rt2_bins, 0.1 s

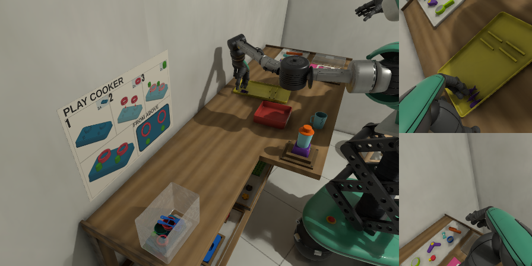R 430 -342 306, 60 48 -64, 69 -72 10, 96, tips 15 -12 123, 21 106 124, 4 106 125, -13 107 122, -28 104 102. L 634 280 46, -12 29 -95, -29 90 31, 60, tips 15 -10 124, 24 -84 125, 6 -84 126, -10 -40 66, -21 -39 60. Base. Camera -141 1201 650, 61 -52 -60, -65 -76 0

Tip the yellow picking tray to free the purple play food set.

0 128 128 128 128 128 128 0 128 128 128 128 128 128 128 128 128 128 128 128 128 128 128 128 124 126 121 127 130 96 128 128 128 128 128 128 128 128 128 128 128 128 128 128 128 128 128 128
